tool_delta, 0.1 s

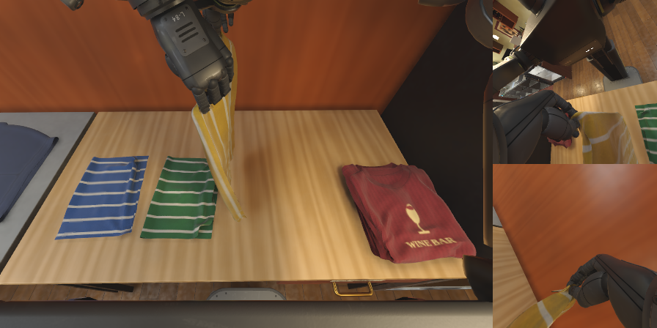R -64 195 480, 0 94 34, -39 -31 87, 0, tips 11 40 101, 18 46 105, 8 49 106, -10 41 102, -23 43 92. L -63 195 253, 0 94 34, -60 -27 75, 0, tips 13 -45 100, 18 -48 106, 4 -33 102, -11 -38 102, -23 -39 91. Base. Head 0 54. Camera 1478, 0 82 58, 100 0 0

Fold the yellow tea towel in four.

R500500500t507531478i498478488m497486493r500501501l500500500 L500500500t506473478i497526486m501506496l500499500 B500500500 E500500
